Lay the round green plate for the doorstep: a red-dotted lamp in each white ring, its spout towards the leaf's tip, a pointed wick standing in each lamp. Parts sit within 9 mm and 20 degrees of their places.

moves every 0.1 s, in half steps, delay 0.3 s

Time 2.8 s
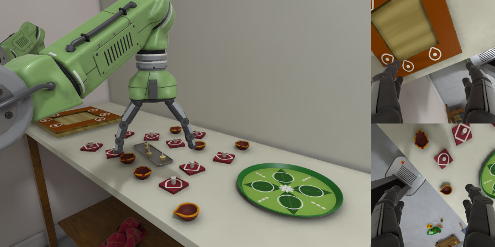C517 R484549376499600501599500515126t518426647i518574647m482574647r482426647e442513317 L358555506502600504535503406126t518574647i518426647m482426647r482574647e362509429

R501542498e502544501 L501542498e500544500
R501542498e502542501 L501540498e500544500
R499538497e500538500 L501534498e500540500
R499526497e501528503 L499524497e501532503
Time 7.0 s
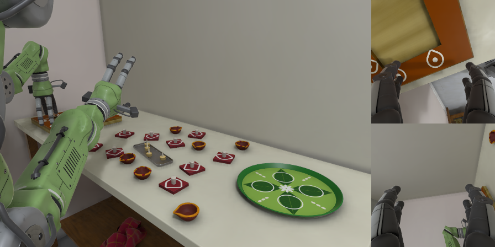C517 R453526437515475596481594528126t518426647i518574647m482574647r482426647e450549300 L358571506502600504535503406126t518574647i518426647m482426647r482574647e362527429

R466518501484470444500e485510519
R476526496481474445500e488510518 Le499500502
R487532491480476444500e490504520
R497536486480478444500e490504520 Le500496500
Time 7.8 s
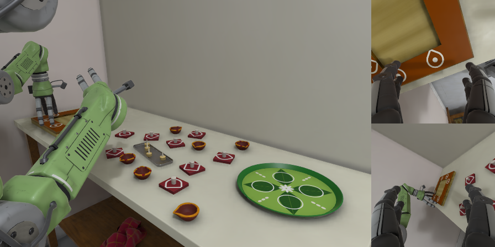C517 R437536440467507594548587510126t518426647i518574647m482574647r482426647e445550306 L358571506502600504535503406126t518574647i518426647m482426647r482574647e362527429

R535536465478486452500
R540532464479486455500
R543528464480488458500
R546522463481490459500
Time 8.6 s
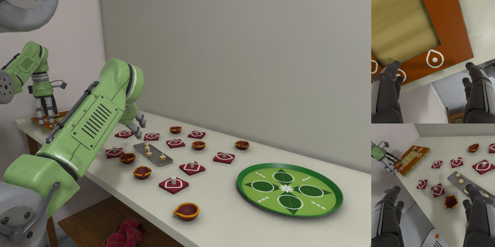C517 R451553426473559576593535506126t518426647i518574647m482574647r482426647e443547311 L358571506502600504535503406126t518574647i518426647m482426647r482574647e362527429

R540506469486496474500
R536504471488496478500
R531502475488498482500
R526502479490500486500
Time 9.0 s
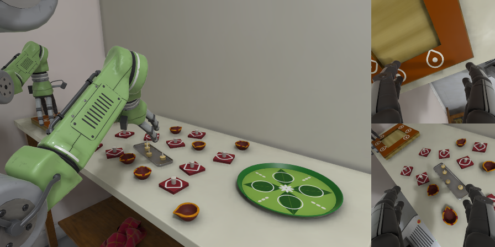C517 R461556418484572567599514507126t518426647i518574647m482574647r482426647e443545312 L358571506502600504535503406126t518574647i518426647m482426647r482574647e362527429

R521502483493500488500
R513500487495500492500
R507500493498500496500
R503500495
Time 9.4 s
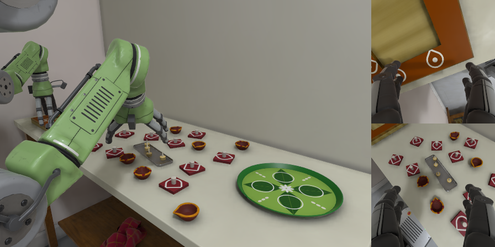C517 R467557413493579561600503508126t518426647i518574647m482574647r482426647e442544313 L358571506502600504535503406126t518574647i518426647m482426647r482574647e362527429

hold
hold
hold
R499506497t500506500i500494500m500494500r500506500
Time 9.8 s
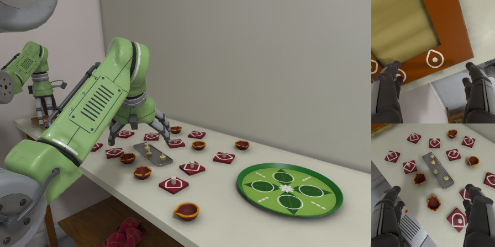C517 R469557412495580560600500508126t518426647i518574647m482574647r482426647e442543313 L358571506502600504535503406126t518574647i518426647m482426647r482574647e362527429

R499514497t500512500i500489500m500488500r500512500
R501522498t500511500i500489500m500489500r500511500
R501528498t500509499i500489499m500490499r500510499
R501534498t500506500i500489500m500489500r500511500
R501534498t500505500i500489500m500489500r500511500
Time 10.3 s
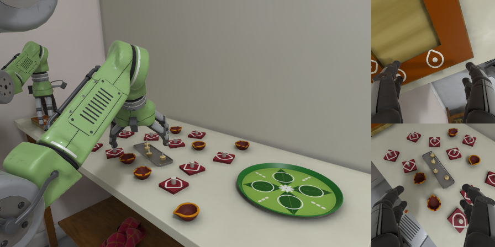C517 R469560412495580560600500508114t518435647i518565647m482564647r482436647e442544312 L358571506502600504535503406126t518574647i518426647m482426647r482574647e362527429

R499532497t500505500i500488500m500488500r500512500
R501528496t500507500i500496500m500496500r500504500
R501522496t500508500i500496500m500496500r500504500
R499516497t500509500i500497500m500496500r500504500
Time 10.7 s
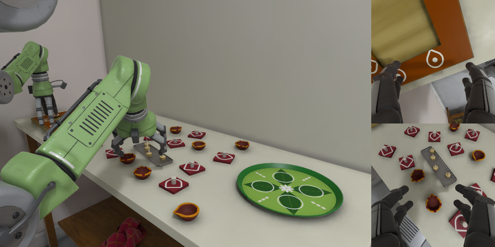C517 R469567412495580560600500508092t518444647i518551647m482551647r482449647e441546311 L358571506502600504535503406126t518574647i518426647m482426647r482574647e362527429

R499510497t500500501i500493500m500493500r500507500
R501504498t500509500i500479498m500479498r500521498
Rt500502500i500499500m500500499r500500499
Rt500503499i500499500m500499500r500501500
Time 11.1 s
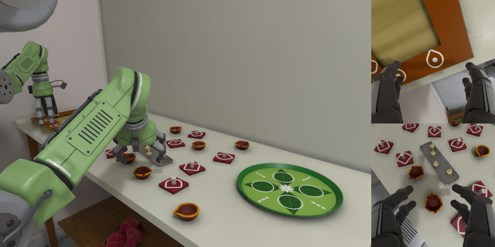C517 R469571412495580560600500508076t518454647i518546647m482545647r482455647e440547309 L358571506502600504535503406126t518574647i518426647m482426647r482574647e362527429

Rt500498500i500510501m500510501r500490501
Rt500499500i500506500
hold
hold
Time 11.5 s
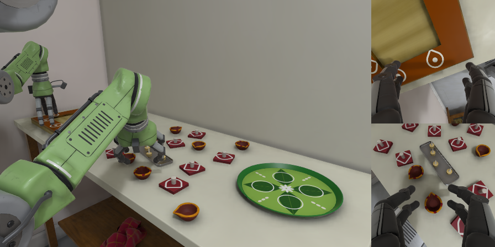C517 R469571412495580560600500508066t518457647i518538647m482539646r482461646e440547309 L358571506502600504535503406126t518574647i518426647m482426647r482574647e362527429

hold
R501498496
hold
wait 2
R499518497t500505500i500495500m500495500r500505500
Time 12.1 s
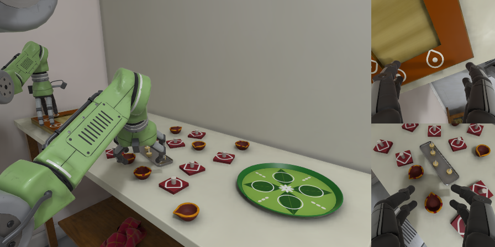C517 R469571412495580560600500508072t518456647i518544647m482544647r482456647e440547309 L358571506502600504535503406126t518574647i518426647m482426647r482574647e362527429

R499536497t500511500i500489500m500489500r500511500
R499540497t500512500i500488500m500488500r500512500
R499534497t500512500i500488500m500488500r500512500
R501520498t500502499i500498499m500498499r500502499
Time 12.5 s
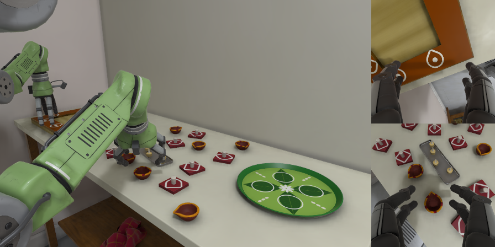C517 R469574412495580560600500508067t518459647i518542647m482541647r482459647e440547308 L358571506502600504535503406126t518574647i518426647m482426647r482574647e362527429

R501506498501500498500t500506498i500492498m500491498r500508498
Rt500511497i500485496m500484496r500516496
Rt500516496i500479494m500478494r500522494
Rt500511497i500484496
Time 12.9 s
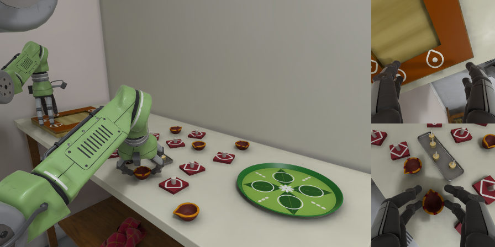C517 R469580412495580560600500508045t518470646i518531646m482531647r482469647e439548307 L358571506502600504535503406126t518574647i518426647m482426647r482574647e362527429

Rt500505499i500492498
Rt500491504i500513505m500497501r500503501
Rm500496501r500504501
Ri500512504
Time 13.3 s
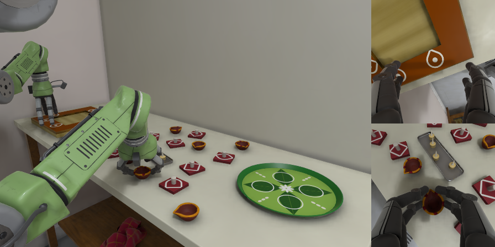C517 R469580412495580560600500508010t518485642i518511641m482528646r482472646e439549307 L358571506502600504535503406126t518574647i518426647m482426647r482574647e362527429

Rm500493500r500506500
R501496498m500493499r500507499
R502476501m500492498r500508498
R507454504500502500500m500491498r500509498
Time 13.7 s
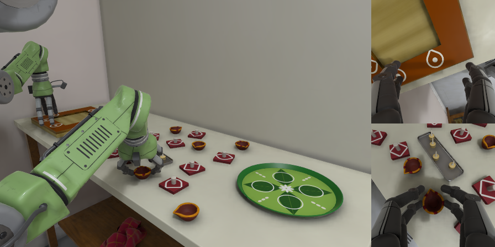C517 R469580412495580560600500508032t518476647i518524646m482529648r482471648e439548307 L358571506502600504535503406126t518574647i518426647m482426647r482574647e362527429

R522434517500508500500
R544430531500512500500m500490497r500510498
R565446547500514500500
R580470557500514500500m500489497r500511497
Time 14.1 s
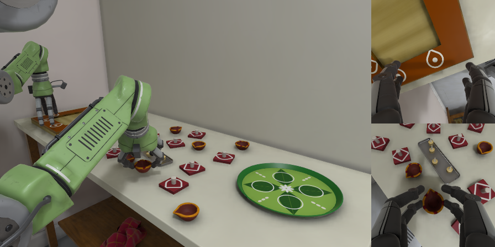C517 R470573413496580560600500507033t518476647i518524646m482528648r482472648e440548308 L358571506502600504535503406126t518574647i518426647m482426647r482574647e362527429

R593486551500514500500m500488497r500512497e544500579
R600494537500512500500e543500566
R606498517501514498500m500487496r500513496e541498551
R608498499501514498500e538496537
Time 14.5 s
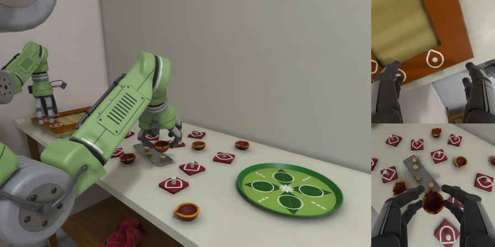C517 R484564423501580560600500498033t518476647i518524646m482528647r482472647e447546323 L358571506502600504535503406126t518574647i518426647m482426647r482574647e362527429

R607500482501514498500m500486496r500514496e537496527
R606500473501514498500e537494520
R606500466501514498500m500485496r500515496e538494515
R605500464501514498500m500484496r500516496e542494513
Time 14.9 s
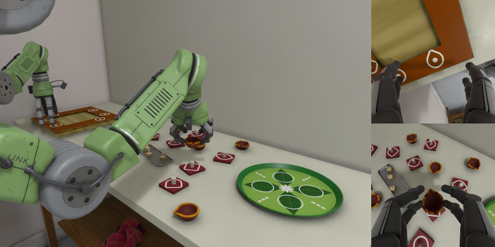C517 R507564427507580560599500488033t518476647i518524646m482528647r482472647e456545334 L358571506502600504535503406126t518574647i518426647m482426647r482574647e362528429

R603500460500514500500e546494513
R603500460498514499500m500483495
R602502461499514497500r500517495
R602506461501516498500m500482495r500518495
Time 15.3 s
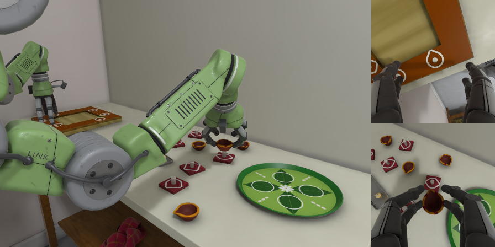C517 R529564420513580559598500479033t518476647i518524646m482528647r482472647e464544338 L358571506502600504535503406126t518574647i518426647m482426647r482574647e362528429

R600512465501516498500
R593522468498514499500m500481495r500519495
R570530477498510499500
R542530487501508498500m500480494r500520494
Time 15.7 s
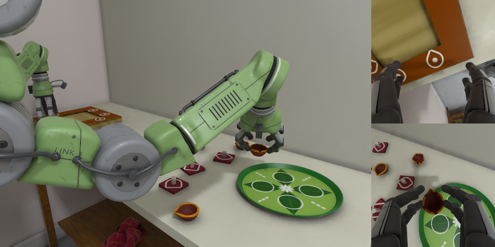C517 R551565412518580558595501469033t518476647i518524646m482528647r482472647e475541340 L358571506502600504535503406126t518574647i518426647m482426647r482574647e362528429

R519520493m500479494
R504508498r500521494
R498500499m500478494
hold
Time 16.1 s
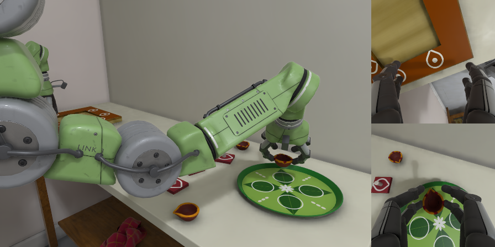C517 R564571408522580556593500463033t518476647i518525646m482528647r482473647e483540341 L358571506502600504535503406126t518574647i518426647m482426647r482574647e362528429

Rm500478493r500522493
Rm500477493
Rr500523493
Rm500476493
R498498499m500476492r500524493
hold
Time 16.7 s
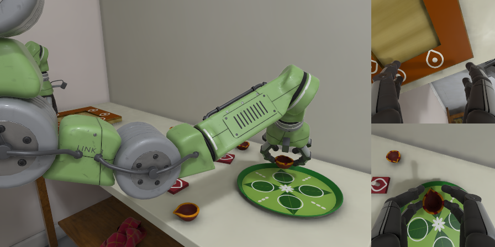C517 R565571408523579556593500463033t518476647i518524646m482527647r482473647e483541341 L358571506502600504535503406126t518574647i518426647m482426647r482574647e362528429

Rm500475492r500525492
hold
Rm500474491r500526492
hold
R501508498500502500500r500527491
R502528497500508500500m500473491
R502538497500510500500
R501536498m500472490
R501524498r500528490
R499512497
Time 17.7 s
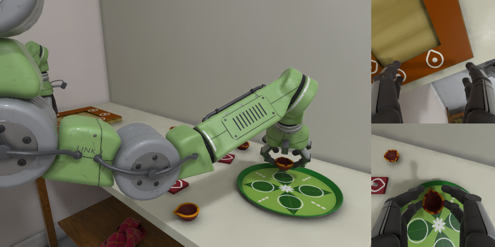C517 R565574408524580556592500460033t518476647i518525646m482527647r482473647e482542341 L358571506502600504535503406126t518574647i518426647m482426647r482574647e362528429

Rm500471489r500529490
hold
Rr500529489
Rm500470489r500530489
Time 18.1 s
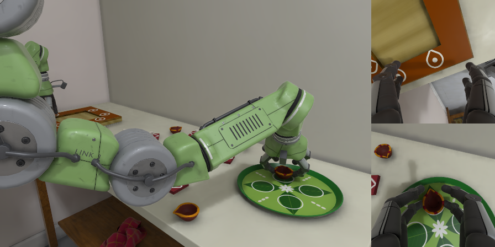C517 R565579408526580555591500458033t518476647i518524646m482527647r482473647e481544340 L358571506502600504535503406126t518574647i518426647m482426647r482574647e362528429

Rt500496500i500503500m500473490r500527490
Rt500491500i500509500m500479491r500521492
Rt500486500i500514500m500485493r500514494
Rt500484500i500516500m500493496r500507496
Rt500489500m500496497r500504497
Rm500498498r500501498
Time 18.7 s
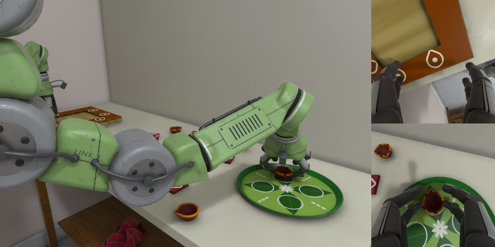C517 R565579408526580555591500458040t518472647i518528646m482527647r482473647e481544340 L358571506502600504535503406126t518574647i518426647m482426647r482574647e362528429

Rm500501499r500499499
Rm500504501r500496500
Rm500506501r500494501
Rm500510502r500490502
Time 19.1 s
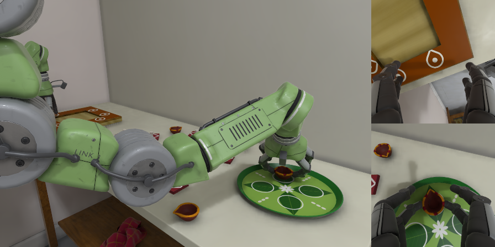C517 R565579408525580555591500458070t518456647i518543647m482528644r482471644e481544340 L358571506502600504535503406126t518574647i518426647m482426647r482574647e362528429

Rm500511502r500489502
Rm500509501r500491501
hold
hold
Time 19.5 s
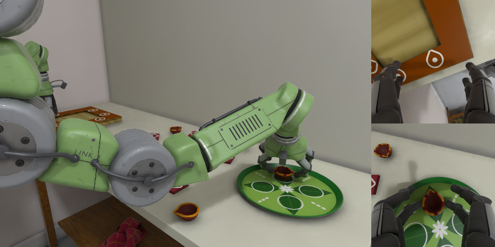C517 R565579408526580555591500458071t518456647i518543646m482535645r482465645e481544340 L358571506502600504535503406126t518574647i518426647m482426647r482574647e362528429

R500496500
R499478502
R497458508
R489442528
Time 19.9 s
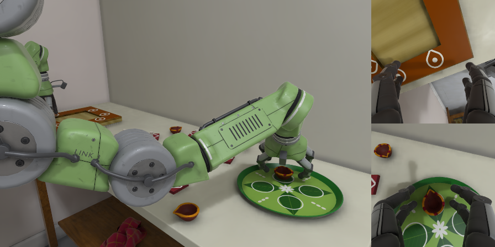C517 R565579408526580555591500458071t518456647i518543646m482543646r482456646e481544340 L358571506502600504535503406126t518574647i518426647m482426647r482574647e362528429

R481438552501498498500
R474454573503496499500
R468474589503494499500
R466490595503494499500
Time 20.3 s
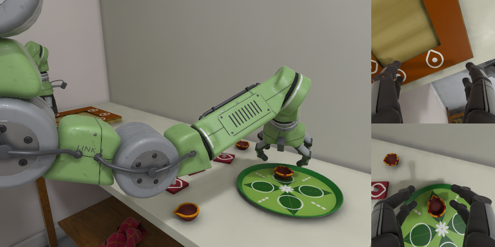C517 R564570412526579555591500458072t518456647i518543646m482543646r482456646e482541342 L358571506502600504535503406126t518574647i518426647m482426647r482574647e362528429

R466496595504494498500
R465500594
R465500594503496499500
R468508589503494499500
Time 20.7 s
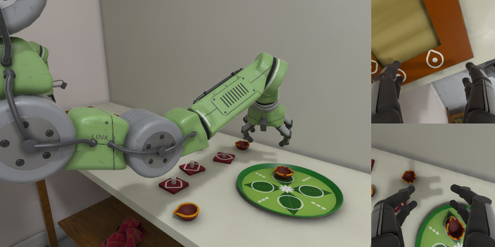C517 R557566431524579557592500462072t518456647i518543646m482543646r482456646e483537349 L358571506502600504535503406126t518574647i518426647m482426647r482574647e362528429

R471518581504494498500
R478526560
R485526538503498499500
R492516516
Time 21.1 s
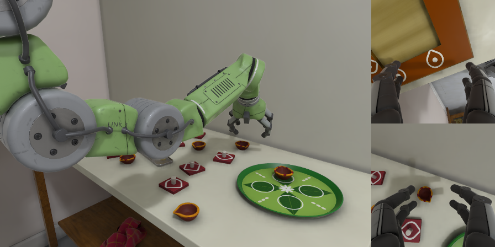C517 R550567451522578559594500465072t518456647i518543646m482543646r482456646e483535359 L358571506502600504535503406126t518574647i518426647m482426647r482574647e362528429

R498504503
hold
hold
hold
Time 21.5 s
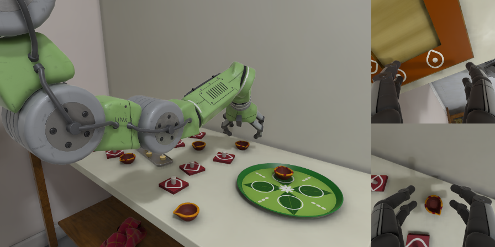C517 R548571459522577560594499466072t518456647i518543646m482543646r482456646e483534364 L358571506502600504535503406126t518574647i518426647m482426647r482574647e362528429

R501518498t500503500i500497500m500497500r500503500
R501536498t500508500i500491500m500491500r500509500
R499544497t500512500i500488500m500488500r500512500
R499536497t500512500i500488500m500488500r500512500
R499522497t500511500i500489500m500489500r500512500
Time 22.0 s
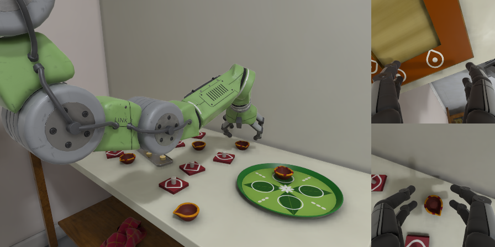C517 R548574459522577560594500466068t518458647i518542646m482542646r482458646e483535364 L358571506502600504535503406126t518574647i518426647m482426647r482574647e362528429

Rt500504499i500494499m500495499r500506499
Rt500502500i500499500m500499500r500501500
Rt500502500i500498500m500498500r500502500
Rt500507499i500491498m500490498r500510498
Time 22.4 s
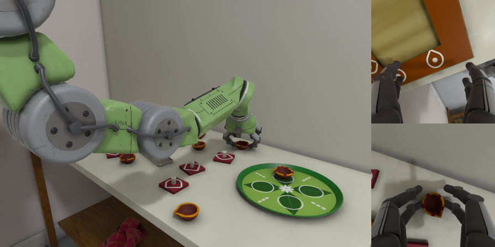C517 R548580459522577560594500466040t518473647i518528647m482529646r482471647e483537363 L358571506502600504535503406126t518574647i518426647m482426647r482574647e362528429

Rt500512496i500483495m500482495r500518495
Rt500512496i500482494m500479494r500521494
Rt500495501i500506502m500497500r500502500
R499494497r500502501
R501474496500502500500t500492503m500496500r500503500
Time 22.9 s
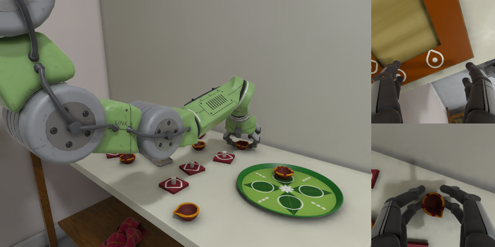C517 R548580459522577560594499466023t518480645i518519644m482527646r482473646e483537363 L358571506502600504535503406126t518574647i518426647m482426647r482574647e362528429

R502452487500504500500m500495500r500505500
R505432467500508500500
R508428443500512500500m500494499r500506499
R511444417500514500500m500493499r500507499
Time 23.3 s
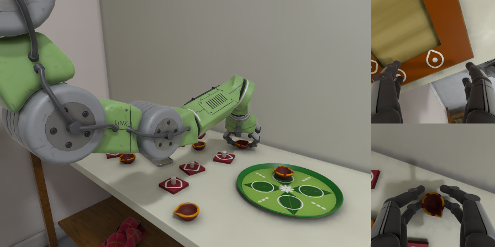C517 R548578459522577560594499466031t518476646i518523646m482528647r482472647e483537363 L358571506502600504535503406126t518574647i518426647m482426647r482574647e362528429

R513470399502514501500r500507498
R516488391500512500500m500492498r500508498
R518496388499514502500
R517500387499514502500m500491498r500508498
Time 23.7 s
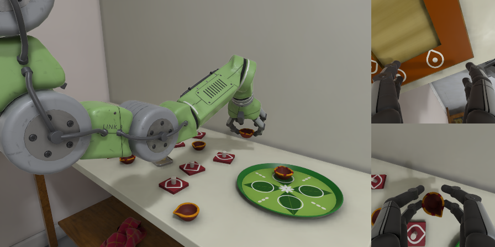C517 R549565448527576559591499459033t518475647i518524646m482528647r482472648e480536357 L358571506502600504535503406126t518574647i518426647m482426647r482574647e362528429

R517502387500514500500r500509498
R517502387500514500500m500491498
R516500388499514502500m500490497r500510497
R516500388499514502500
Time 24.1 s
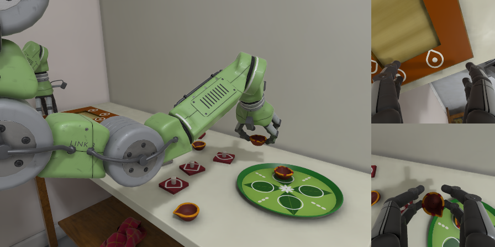C517 R553564425532576556587500450033t518475647i518524646m482527647r482473647e475540345 L358571506502600504535503406126t518574647i518426647m482426647r482574647e362528429

R517504389498514499500m500489497r500511497
R516516391498514499500
R514526402500514500500m500488497
R510534426500510500500r500512497
